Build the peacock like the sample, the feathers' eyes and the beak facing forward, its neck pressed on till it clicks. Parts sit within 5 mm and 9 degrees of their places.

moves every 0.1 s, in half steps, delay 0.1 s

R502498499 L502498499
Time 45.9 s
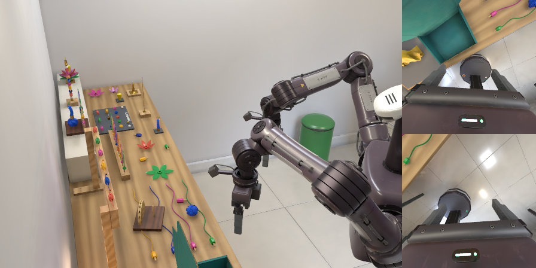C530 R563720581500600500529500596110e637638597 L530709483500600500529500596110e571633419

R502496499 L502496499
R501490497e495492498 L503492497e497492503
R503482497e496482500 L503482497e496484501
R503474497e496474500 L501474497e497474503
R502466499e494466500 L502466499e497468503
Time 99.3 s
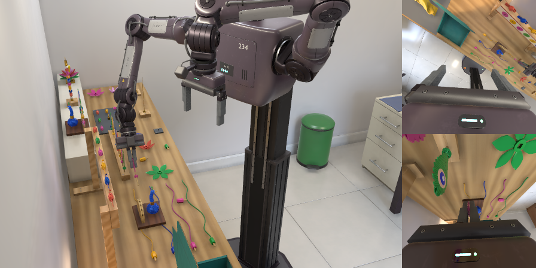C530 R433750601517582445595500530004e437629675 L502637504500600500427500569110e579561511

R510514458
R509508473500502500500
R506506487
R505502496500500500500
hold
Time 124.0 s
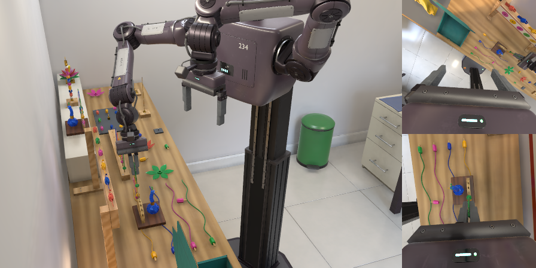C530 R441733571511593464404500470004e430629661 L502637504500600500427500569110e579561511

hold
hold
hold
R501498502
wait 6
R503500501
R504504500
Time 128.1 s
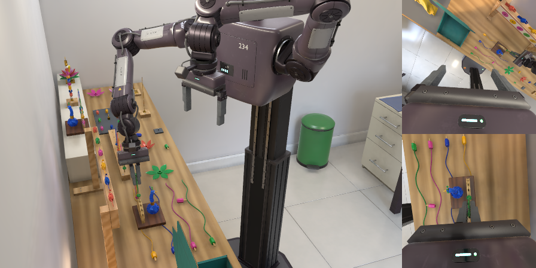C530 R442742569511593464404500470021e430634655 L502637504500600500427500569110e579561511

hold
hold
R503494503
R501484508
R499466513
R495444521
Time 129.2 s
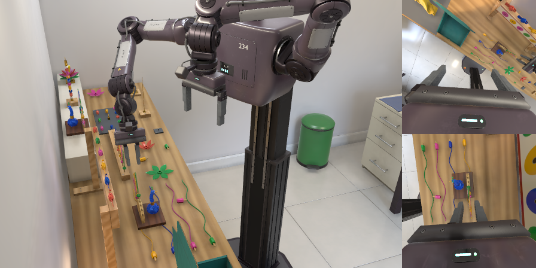C530 R436724585511593464404500470026e437624676 L502637504500600500427500569110e579561511

R467494603503500501500
R465502603
R464506602
R467508603501498502500
R467508603e538488533
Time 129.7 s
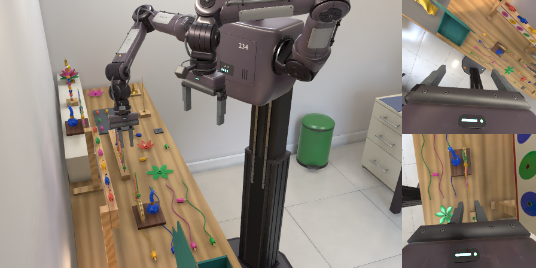C530 R426725614510593465405499470026e450617692 L502637504500600500427500569110e578561511

R465510603503500501500e533492530
R466512601
R466514601
R467514603
R467514603503500501500
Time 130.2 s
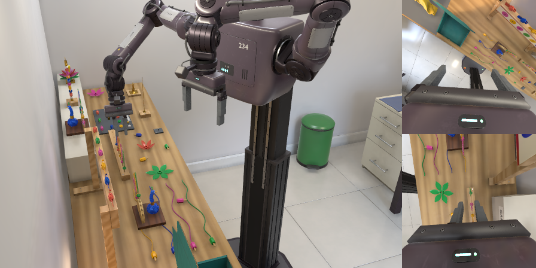C530 R417728640510593466405499470026e457614698 L502637504500600500427500569110e578561511

R466516601
R465518599501498502500
R467520598
R469522593501500502500
R474524578
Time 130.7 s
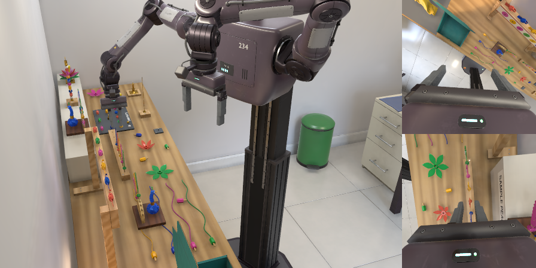C530 R407733667510594466405499469026e455614696 L502637504500600500427500569110e578561511

R483528556
R494536524
R501546497
R505550485
R508548482
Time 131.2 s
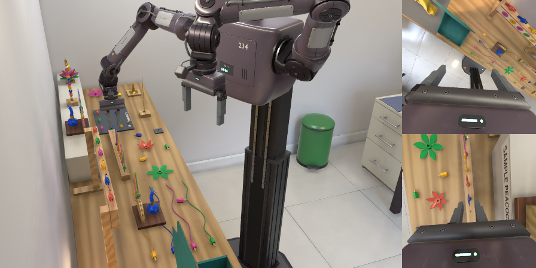C530 R403744676510594466405499469026e448620690 L502637504500600500427500569110e579561511

R508536486
R507520491
hold
hold
R503498501
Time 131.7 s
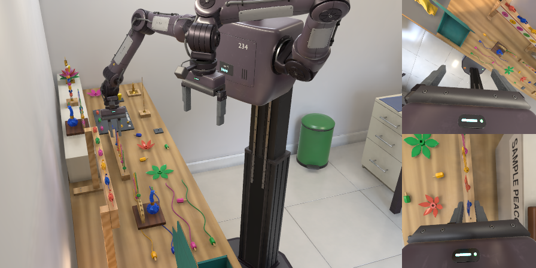C530 R404751673509594467405498469026e445622688 L502637504500600500427500569110e579561511

hold
hold
R503498501500500500474
hold
hold
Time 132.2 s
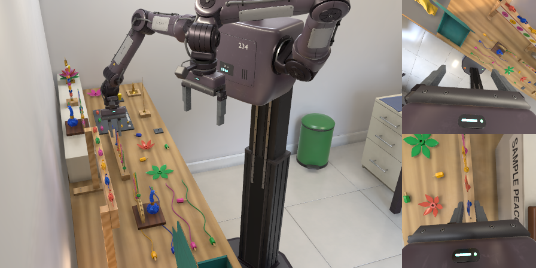C530 R404751674509594467405499469026e445622687 L502637504500600500427500569110e579561511

hold
hold
hold
hold
hold
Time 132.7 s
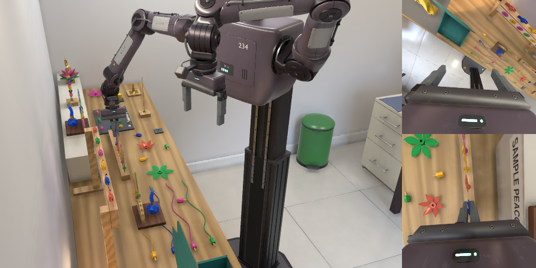C530 R404751674509594467405499469004e445622687 L502637504500600500427500569110e579561511

R502492499
R502482499
R502470499
R504458499
R506446498
R509432496500500500500
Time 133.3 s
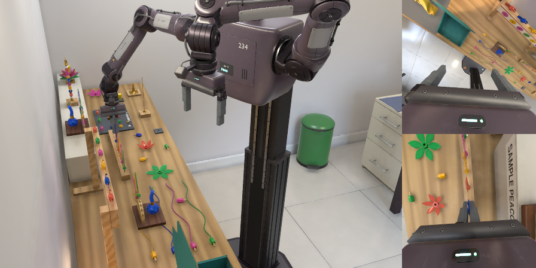C530 R404744673509594467405498469004e450618693 L502637504500600500427500569110e579561511

R521420492
R538412481
R553412471
R565420462
R571430451
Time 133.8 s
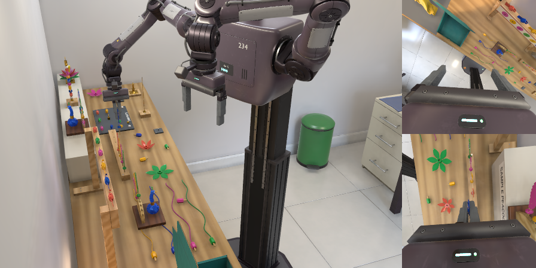C530 R413722669509594467405498469004e467606703 L502637504500600500427500569110e579561511

R574442442e557478521
R574450435499502498500e551486517
R571458428e538490511
R569462422e526496505
R565468417e515502505
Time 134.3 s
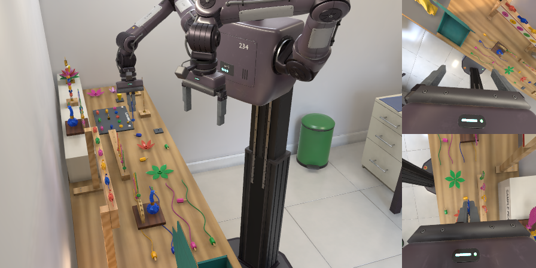C530 R432708651509594467405499470004e481601707 L502637504500600500427500569110e578561511

R561472412e501508504
R555474408499500498500e480514497
R552478405e460520492
R544482402e444530487
R538484398
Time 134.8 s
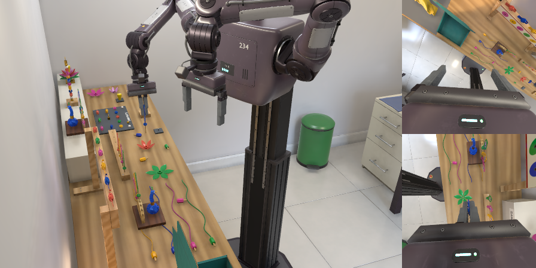C530 R448701623510594467405500470004e474606706 L502637504500600500427500569110e578561511

R531488396
R524492394
R519496392
R512500392
R503506392
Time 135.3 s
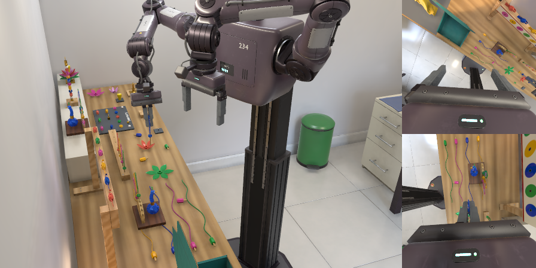C530 R453699597510594467405500470004e446617689 L502637504500600500427500569110e578561511

R495514393
R489524397
R484534403e452536396
R480550414e466532410
R477564428e478534421
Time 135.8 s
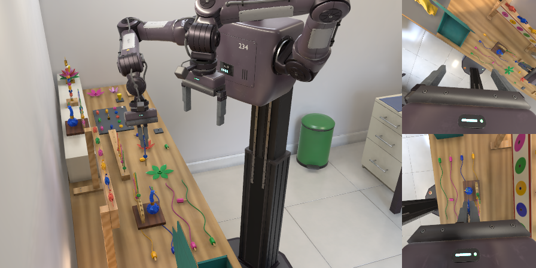C530 R450706569511594468405500470004e430628661 L502637504500600500427500569110e579560511

R480578448e489536442
R485580467e497536458
R492570486e501528474
R497554499
R501536502
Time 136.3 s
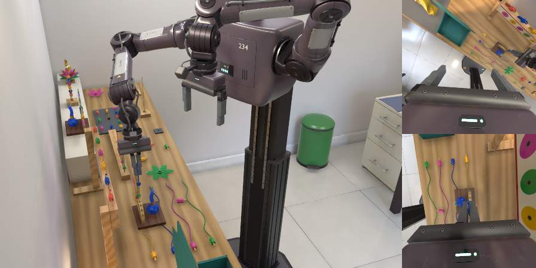C530 R445726557510594467405500470004e429636650 L502637504500600500427500569110e579560511

R501522504
R503508501
hold
hold
hold
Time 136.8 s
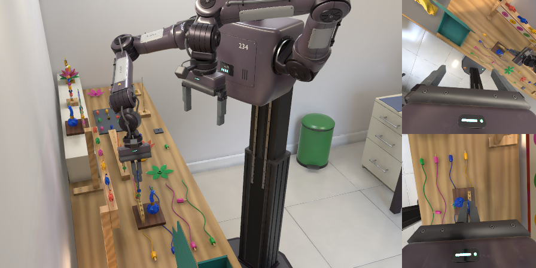C530 R445730558510594467405500470004e429638650 L502637504500600500427500569110e579560511

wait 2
R501500502
R501504504
R503506503
R503508501
R503510501
R503510501
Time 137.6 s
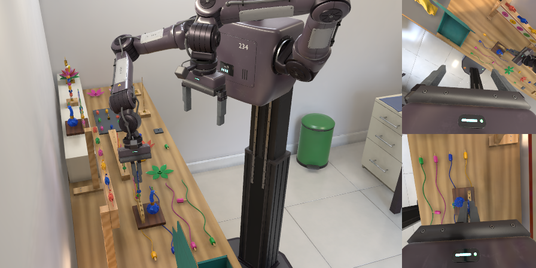C530 R445732558510594467405500470004e430638650 L502637504500600500427500569110e579560511

R503510501
R503508501
R503508501
R501510502
R501510502
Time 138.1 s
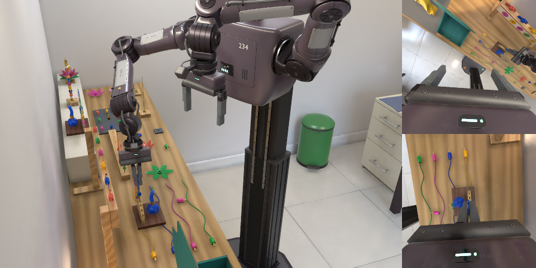C530 R445735558510594467405500470004e430640649 L502637504500600500427500569110e579560511

R503510501
R503510501
R503510501
R503510501
R503508501
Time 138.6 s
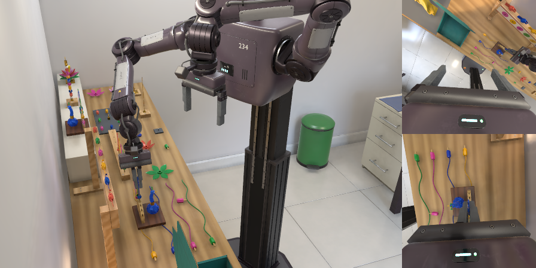C530 R445738558510594467405500470004e430641648 L502637504500600500427500569110e579560511

R503506501
hold
hold
R503500501500500500522
hold
hold
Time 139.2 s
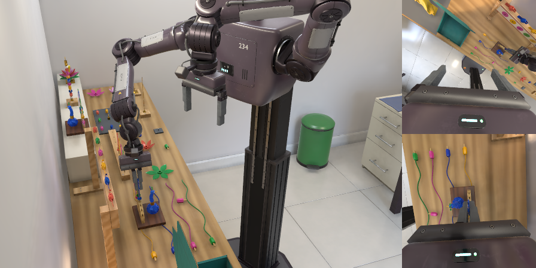C530 R445740558510594467405500470015e430641648 L502637504500600500427500569110e579560511

hold
hold
hold
R503496501
R501486504
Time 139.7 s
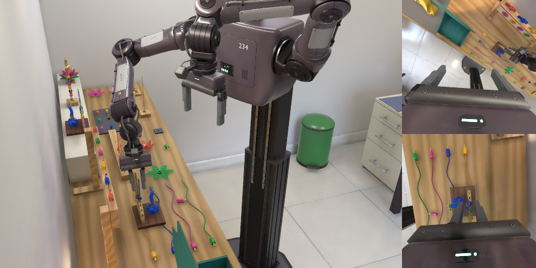C530 R445740558510594467405500470026e430642648 L502637504500600500427500569110e579560511

R499472509
R496450519
R493432526
R491432538
R485444551
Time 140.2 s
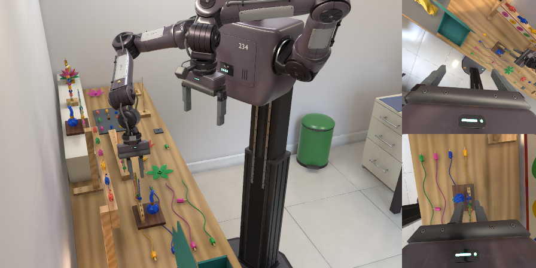C530 R443726564510594467405500470026e430635657 L502637504500600500427500569110e579560511

R476464571
R470484591
R465502599
R465512599
R465518599
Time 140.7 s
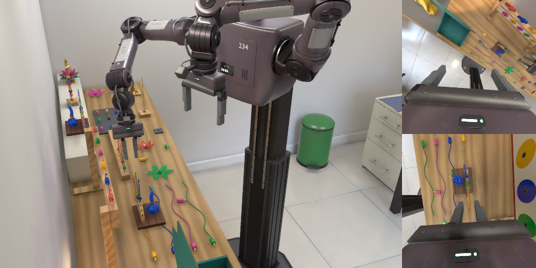C530 R433723591510594467405500470026e438625678 L502637504500600500427500569110e579560511

R465520599501500502500
R466524596
R466526596499498503500
R466530595
R469532591
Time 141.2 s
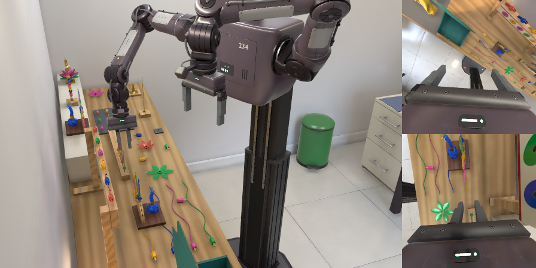C530 R424730615509594467405499469026e447617689 L502637504500600500427500569110e578561511

R472534579
R479538562
R490544530
R502550499
R506552483
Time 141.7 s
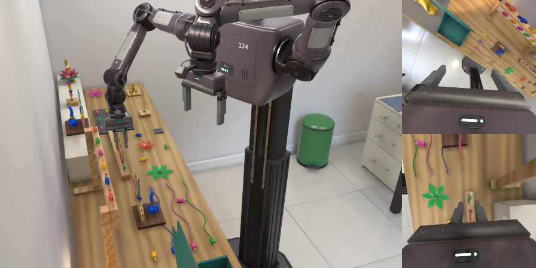C530 R419744627510594467405499469026e445619688 L502637504500600500427500569110e578561511

R508550482
R508538486
R506524493
R503510497
hold
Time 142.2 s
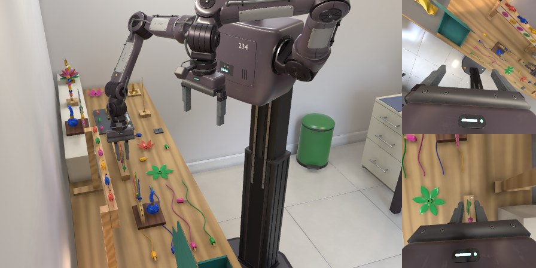C530 R420752624509594467405499469026e442625683 L502637504500600500427500569110e579561511

hold
hold
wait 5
R504498499500500500474
hold
hold
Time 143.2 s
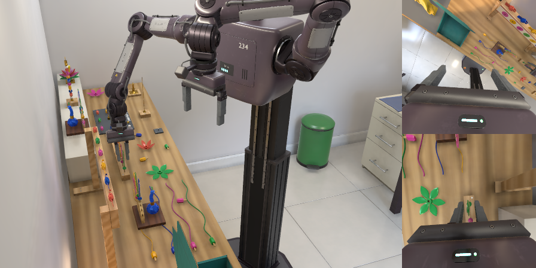C530 R420751624509594467405499469026e442625683 L502637504500600500427500569110e579561511

hold
hold
hold
hold
hold
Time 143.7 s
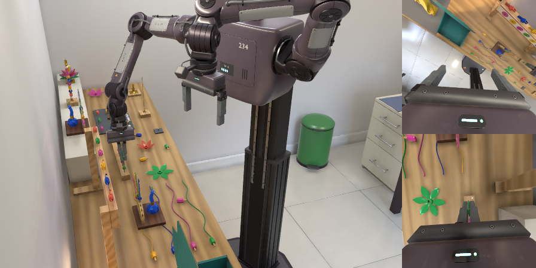C530 R420751624510594467405499469004e442625683 L502637504500600500427500569110e579561511

R500492500
R500480500
R500468500
R502460499
R505452490
R512442476501500502500
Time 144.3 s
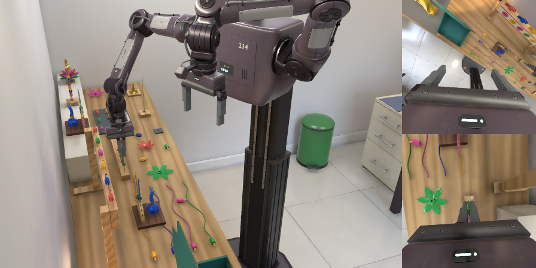C530 R420743623509594467405498469004e444621687 L502637504500600500427500569110e579561511

R518434457503500501500
R525430441507500502500
R527430432509500501500
R529434425510500503500
R530438422511500502500
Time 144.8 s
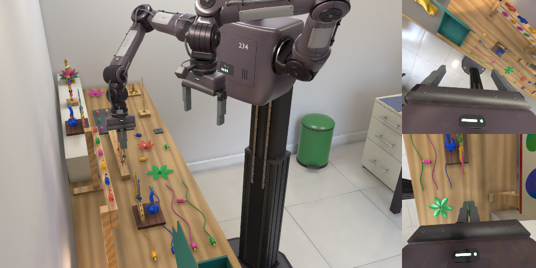C530 R426725607507596473405498470004e444620686 L502637504500600500427500569110e578561511

R531442419511500502500e461524449 Le496500501
R533446419510500503500
R532448415510500503500
R535454414511500502500
R535458412512502504500
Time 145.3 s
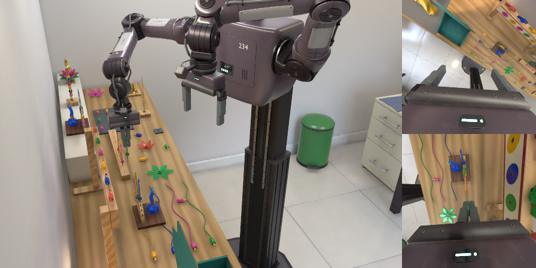C530 R433711586505598481405499470004e433626668 L502637504500600500427500569110e578560511

R538462408510502503500e461504382
R537468407510500503500e468480373
R537476407511500502500e479462367
R539484406510500503500e492452362
R540500408510500503500e508452364
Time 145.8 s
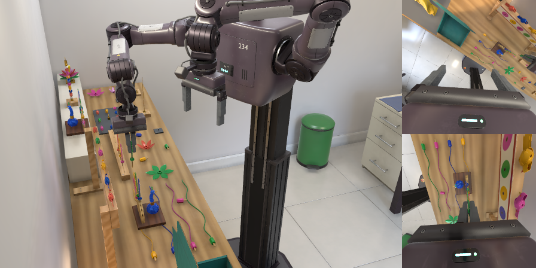C530 R442703561503600492404500470004e426620633 L502637504500600500427500569110e579560511

R535518414510500505500e523460365
R530540427510500505500e530490382
R522564451508500503500e528524412
R513582478505500502500e523542442
R503588501503500501500e515546471
